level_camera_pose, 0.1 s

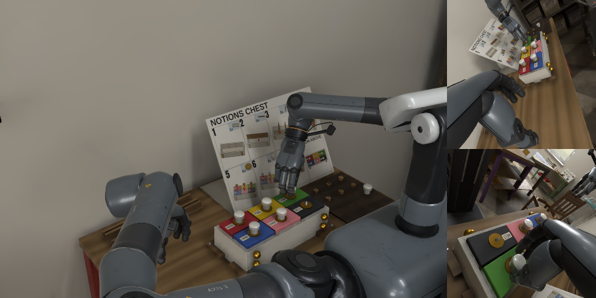R 190 817 1198, -1 100 0, -44 -1 -90, 28, tips 17 24 123, 26 69 125, 6 69 124, -13 40 67. L -114 728 845, 0 100 1, -43 0 -90, 66, tips 17 -6 124, 27 -88 125, 6 -88 125, -13 -40 67. Base. Camera 936, 0 50 87, 100 0 0
R548704550499600500456499410028t500500500i500500500m500500500r500500500 L472682461500600501457500410066t500500500i500500500m500500500r500500500 B500500500

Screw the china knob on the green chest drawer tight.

R548704550500600500457500410028t500501500m500499500 Li501499500
